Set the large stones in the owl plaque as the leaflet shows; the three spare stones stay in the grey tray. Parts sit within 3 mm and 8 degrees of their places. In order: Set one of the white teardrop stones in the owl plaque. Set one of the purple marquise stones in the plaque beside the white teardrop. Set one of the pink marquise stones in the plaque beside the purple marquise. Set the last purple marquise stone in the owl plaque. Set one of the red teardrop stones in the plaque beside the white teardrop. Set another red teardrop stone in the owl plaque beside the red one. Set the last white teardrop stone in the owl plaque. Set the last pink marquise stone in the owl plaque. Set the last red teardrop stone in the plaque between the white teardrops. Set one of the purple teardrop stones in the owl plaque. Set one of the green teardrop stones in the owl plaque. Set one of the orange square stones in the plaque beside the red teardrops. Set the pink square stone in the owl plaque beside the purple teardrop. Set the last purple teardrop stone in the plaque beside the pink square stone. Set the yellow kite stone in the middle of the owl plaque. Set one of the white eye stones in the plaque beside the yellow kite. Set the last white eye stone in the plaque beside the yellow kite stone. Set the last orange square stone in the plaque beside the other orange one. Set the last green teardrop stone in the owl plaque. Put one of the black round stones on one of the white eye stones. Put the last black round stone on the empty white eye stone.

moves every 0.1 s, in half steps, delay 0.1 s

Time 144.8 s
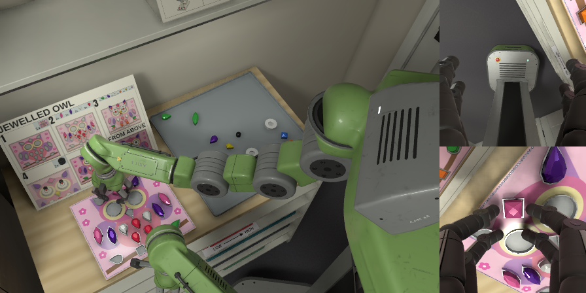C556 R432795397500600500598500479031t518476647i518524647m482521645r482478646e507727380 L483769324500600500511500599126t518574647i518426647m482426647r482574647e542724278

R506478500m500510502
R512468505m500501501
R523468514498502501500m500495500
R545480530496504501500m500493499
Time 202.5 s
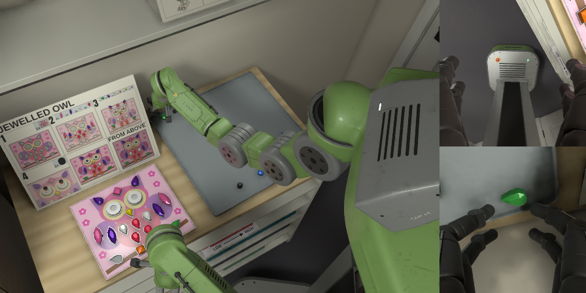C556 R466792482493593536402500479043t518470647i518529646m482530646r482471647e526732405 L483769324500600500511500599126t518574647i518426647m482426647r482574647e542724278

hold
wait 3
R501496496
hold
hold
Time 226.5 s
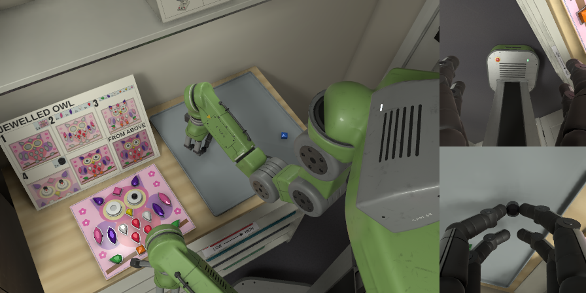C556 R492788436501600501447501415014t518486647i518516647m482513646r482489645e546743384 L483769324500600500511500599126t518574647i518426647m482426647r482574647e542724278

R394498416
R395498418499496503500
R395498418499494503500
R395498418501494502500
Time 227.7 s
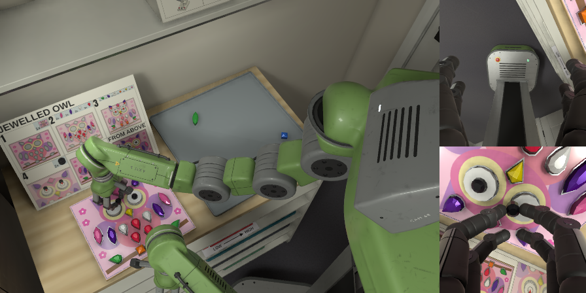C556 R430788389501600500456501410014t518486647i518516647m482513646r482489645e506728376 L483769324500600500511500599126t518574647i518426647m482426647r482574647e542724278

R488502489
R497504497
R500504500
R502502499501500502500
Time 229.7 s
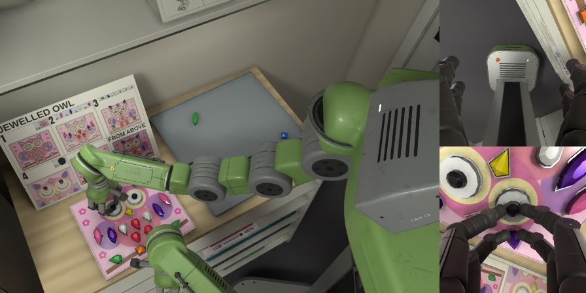C556 R429793388500600500456500410014t518486647i518516647m482513646r482489645e505728376 L483769324500600500511500599126t518574647i518426647m482426647r482574647e542724278

Rt500501500i500498499
Rt501500500i500499500
Rt500499500i500501500m500501500r500499500
Rt500498500i500502500m500502500r500498500
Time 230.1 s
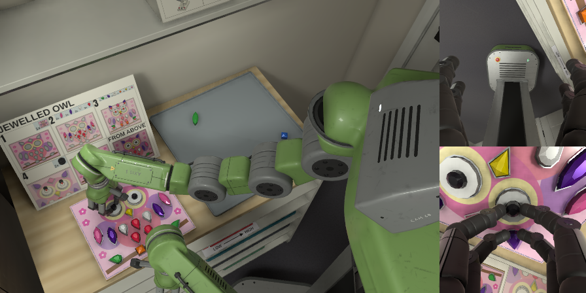C556 R429793388500600500456500410015t519485647i518516647m482513646r482488645e505728376 L483769324500600500511500599126t518574647i518426647m482426647r482574647e542724278

Rt500498500i500503500m500503500r500497500
Rt500497500i500503500m500504500r500496500
Rt500497500m500504501r500496501
Rm500504501r500495502
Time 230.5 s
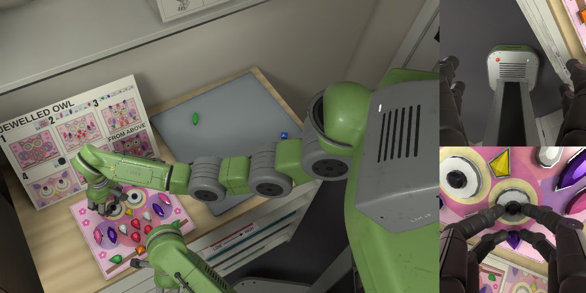C556 R429793388500600500456500410022t518482647i518519647m482517646r482485645e505728376 L483769324500600500511500599126t518574647i518426647m482426647r482574647e542724278

Rt500498500
Rr500497501
R502492499
R502480499
R502470499
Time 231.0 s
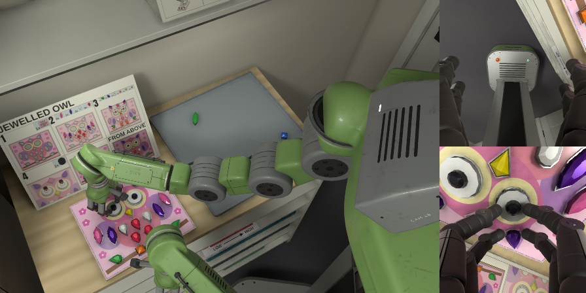C556 R429792388500600500456500410024t518480647i518520647m482519646r482481647e506728376 L483769324500600500511500599126t518574647i518426647m482426647r482574647e542724278

R502466499
R502472499m500501500
R502484499
R504494499
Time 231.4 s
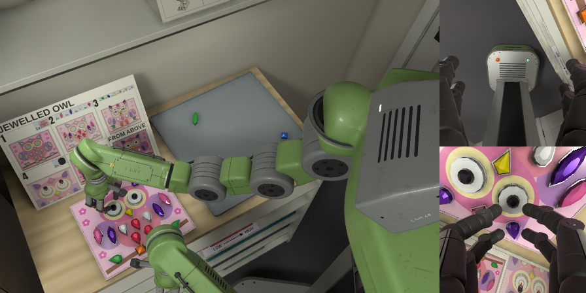C556 R429786388500600500456500410024t518480647i518520647m482520646r482481647e505727376 L483769324500600500511500599126t518574647i518426647m482426647r482574647e542724278

hold
hold
R504484499500498500500t500498500i500502500m500502500r500497500
R508468498500494500500t500492500i500508500m500508500r500492500
R515462495500488500500t500487500i500513500m500513500r500486500
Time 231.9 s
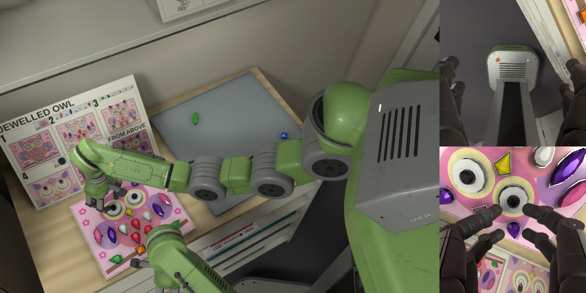C556 R429784388500600500457500410026t518479647i518521647m482521647r482479647e506727376 L483769324500600500511500599126t518574647i518426647m482426647r482574647e542724278

R522462495500482500500t500484500i500517500m500517500r500483500
R528464495500476500500t500483500i500519500m500518500r500481500
R530462497499474498500t500482500i500519500m500519500r500481500
R532464496499472498500t500482500i500519500m500519500r500481500
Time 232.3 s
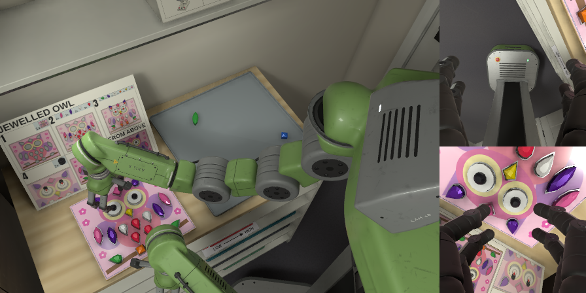C556 R434777388499600500470500404064t518460647i518540647m482539647r482460647e510728375 L483769324500600500511500599126t518574647i518426647m482426647r482574647e542724278

R532468494501470497500t500482499i500519499m500519499r500481499
R534480494501470497500t500483499i500519499m500519499r500481499
R536492493499470498500t500482499i500519499m500519499r500481499
R536498495500470500500t500487500i500514500m500515500r500486500
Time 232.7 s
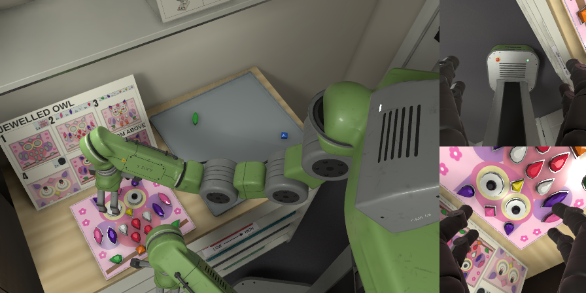C556 R440771387500600500491500400109t518437647i518563647m482562646r482437647e515729375 L483769324500600500511500599126t518574647i518426647m482426647r482574647e542724278

R534500496500472500500i500508500r500492500
R534498496499472498500t500497500
R536498495501470497500
R536500493500470500500
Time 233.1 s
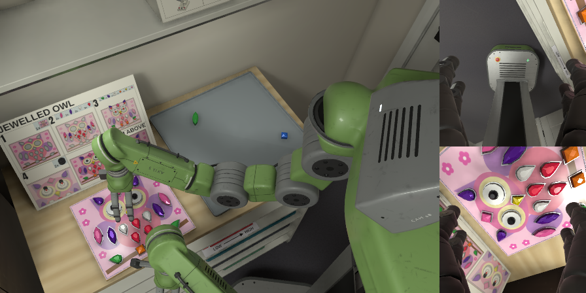C556 R447771386500600500513500401126t518426646i518574647m482575646r482426646e522731374 L483769324500600500511500599126t518574647i518426647m482426647r482574647e542724278

R536500495500472500500
R536498495499472498500
R536498495499472498500
R536500495499470498500
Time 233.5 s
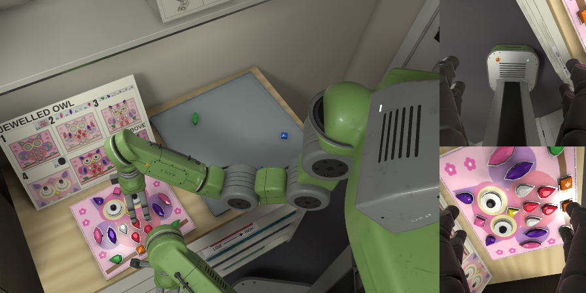C556 R455771385500600500534500406126t518426646i518574647m482574646r482426646e528732373 L483769324500600500511500599126t518574647i518426647m482426647r482574647e542724278

R534500496502472499500
R532500494502476499500
R526498496500480500500
R520498498499486498500
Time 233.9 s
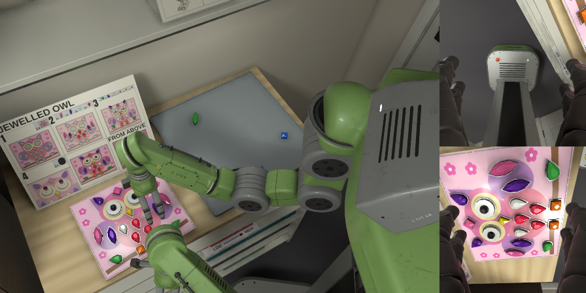C556 R461771384500600501551501414126t518426646i518574647m482574646r482426646e535732372 L483769324500600500511500599126t518574647i518426647m482426647r482574647e542724278

R512500498499492498500
R506500498500496500500e506488498 Le498502501
hold
hold
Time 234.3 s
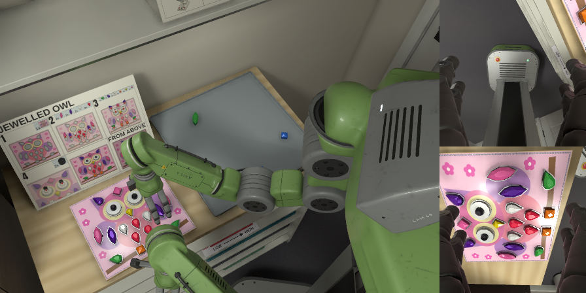C556 R463771384500600500556500417126t518426646i518574647m482574646r482426646e536731371 L483769324500600500511500599126t518574647i518426647m482426647r482574647e542724278

hold
hold
hold
hold
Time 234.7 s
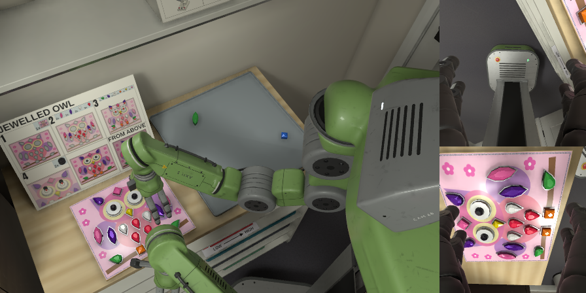C556 R463772384500600500556500417126t518426646i518574647m482574646r482426646e536731371 L483769324500600500511500599126t518574647i518426647m482426647r482574647e542724278

hold
hold
hold
hold
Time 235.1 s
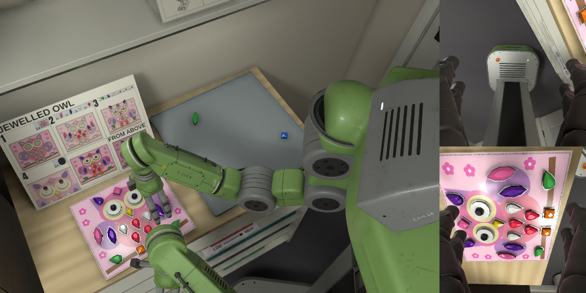C556 R463772384500600500556500417126t518426646i518574647m482574646r482426646e536731371 L483769324500600500511500599126t518574647i518426647m482426647r482574647e542724278

hold
hold
hold
hold
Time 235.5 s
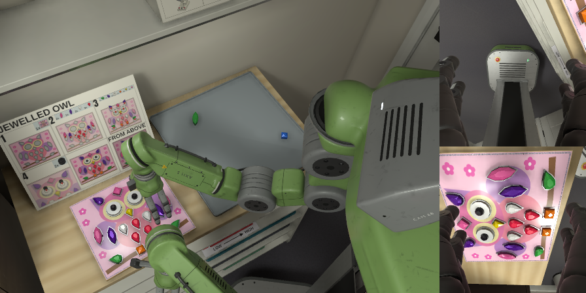C556 R463772384500600500556500417126t518426646i518574647m482574646r482426646e536731371 L483769324500600500511500599126t518574647i518426647m482426647r482574647e542724278

done
